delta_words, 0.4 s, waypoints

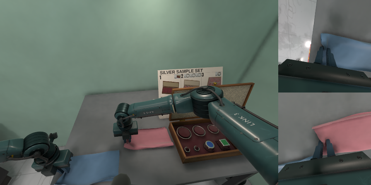R -61 555 324, 1 100 1, 99 -1 11, 13. L -316 555 186, 3 100 0, 99 -3 14, 12. Base. Head -8 37. Camera 568, 0 60 80, 100 0 0

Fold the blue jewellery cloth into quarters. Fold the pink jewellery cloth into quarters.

R right 9 down 3 away 1 tipaway 0 close 7 L right 6 down 3 away 1 tipaway 0 close 6 B500500500
